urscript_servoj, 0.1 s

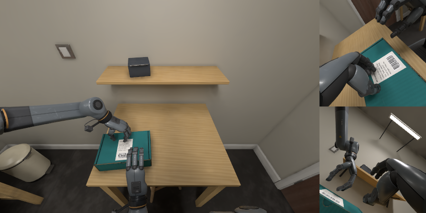R joints 16 17 -88 112 84 88 -94, 370 107 937, 96 9 -27, 27 3 96, 59, tips 17 9 124, 27 84 125, 6 84 125, -16 83 121. L joints 72 76 -97 94 -53 49 109, 487 211 895, -9 16 -98, -12 98 17, 37, tips 17 -20 124, 26 -73 125, 6 -73 124, -15 -74 121. Torso joints 679. Base. Head 0 42. Camera 133 0 1441, 74 0 -67, 0 -100 0
servoj([0.2786, 0.3022, -1.5444, 1.9560, 1.4726, 1.5311, -1.6381]) # right
rq_move(99) # right
set_thumb([0.017, 0.009, 0.124]) # right
set_index([0.027, 0.084, 0.125]) # right
set_middle([0.006, 0.084, 0.125]) # right
set_ring([-0.016, 0.083, 0.121]) # right
servoj([1.2593, 1.3310, -1.6988, 1.6346, -0.9334, 0.8537, 1.9107]) # left
rq_move(158) # left
set_thumb([0.017, -0.020, 0.124]) # left
set_index([0.026, -0.073, 0.125]) # left
set_middle([0.006, -0.073, 0.124]) # left
set_ring([-0.015, -0.074, 0.121]) # left
set_torso([0.679])
set_base([0.000, 0.000, 0.0000])
set_head([0.0001, 0.7335])

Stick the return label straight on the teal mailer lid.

servoj([0.2829, 0.4731, -1.5093, 2.1381, 1.5237, 1.5003, -1.6537]) # right
rq_move(91) # right
set_thumb([0.017, 0.007, 0.124]) # right
set_index([0.027, 0.086, 0.125]) # right
set_middle([0.006, 0.085, 0.125]) # right
set_ring([-0.016, 0.086, 0.121]) # right
servoj([1.2546, 1.3711, -1.7093, 1.7056, -0.9576, 0.8256, 1.9354]) # left
set_index([0.026, -0.074, 0.125]) # left
set_middle([0.006, -0.073, 0.125]) # left
set_base([0.000, 0.000, 0.0002])
set_head([-0.0016, 0.7333])
